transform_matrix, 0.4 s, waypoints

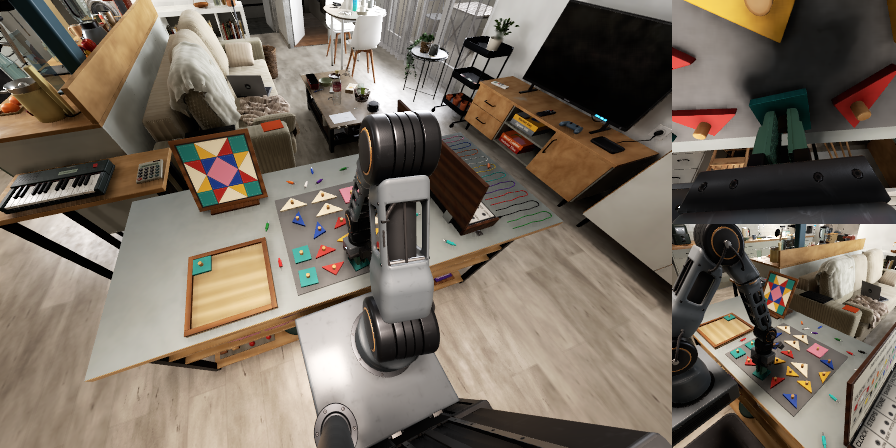R 324 -58 33, -17 -1 -99, 8 -100 0, 12. Base. Camera 9 142 736, 55 -20 -81, -34 -94 0
matrix: 0.982 0.085 -0.170 0.324 0.084 -0.996 -0.013 -0.058 -0.170 -0.002 -0.985 0.033; gripper: 0.012
base: 0.000 0.000 0.000

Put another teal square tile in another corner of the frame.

matrix: 0.982 0.076 -0.170 0.324 0.075 -0.997 -0.011 -0.044 -0.171 -0.002 -0.985 0.069; gripper: 0.000
